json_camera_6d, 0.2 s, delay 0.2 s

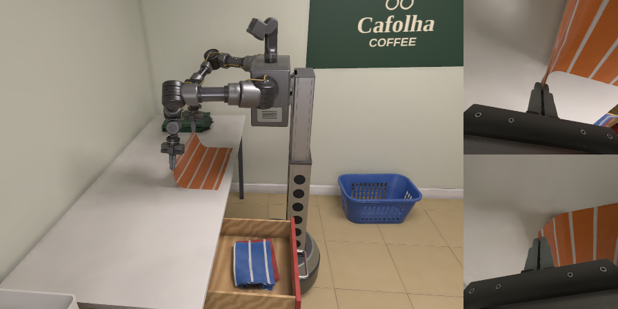R -244 -157 2046, -4 88 47, 99 10 -11, 2. L -306 62 1648, -7 97 25, 99 10 -11, 2. Base. Camera 1723, -4 -89 -46
{"right": {"position": [-0.244, -0.157, 2.046], "rotation": [0.144, -0.465, 0.874, 0.989, 0.104, -0.108], "gripper": 0.002}, "left": {"position": [-0.306, 0.062, 1.648], "rotation": [0.130, -0.239, 0.962, 0.989, 0.104, -0.108], "gripper": 0.002}, "base": [0.000, 0.000, 0.000]}

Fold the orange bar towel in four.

{"right": {"position": [-0.245, -0.157, 2.047], "rotation": [0.143, -0.465, 0.873, 0.989, 0.103, -0.107], "gripper": 0.000}, "left": {"position": [-0.307, 0.063, 1.649], "rotation": [0.131, -0.238, 0.962, 0.989, 0.104, -0.109], "gripper": 0.000}, "base": [0.000, 0.000, 0.000]}
